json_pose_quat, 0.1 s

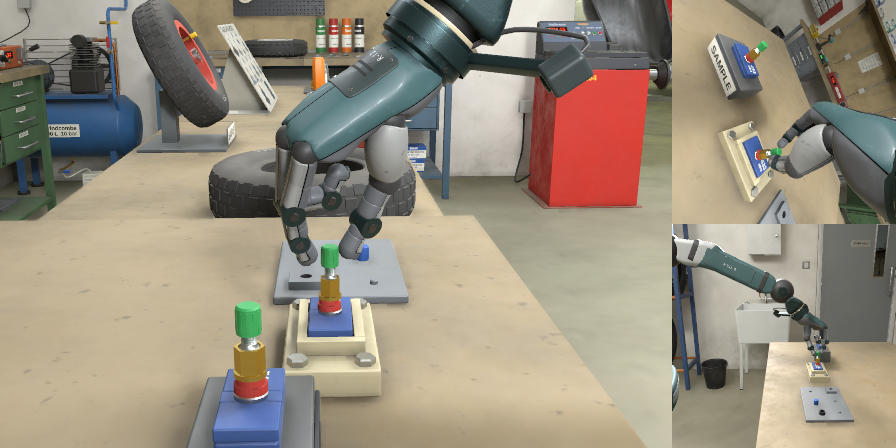R 621 -146 87, 3 -26 -97, 100 7 1, 7, tips 15 31 124, 15 63 125, 6 43 70. Camera 787 335 240, -32 -91 -26, -94 34 -1
{"arm": {"position": [0.621, -0.146, 0.087], "rotation": [0.100, 0.676, 0.725, -0.084], "gripper": 0.007, "thumb": [0.015, 0.031, 0.124], "index": [0.015, 0.063, 0.125], "middle": [0.006, 0.043, 0.070]}}

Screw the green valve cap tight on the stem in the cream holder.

{"arm": {"position": [0.620, -0.144, 0.087], "rotation": [0.219, 0.548, 0.794, -0.148], "gripper": 0.008, "index": [0.015, 0.062, 0.125], "middle": [0.006, 0.043, 0.072]}}
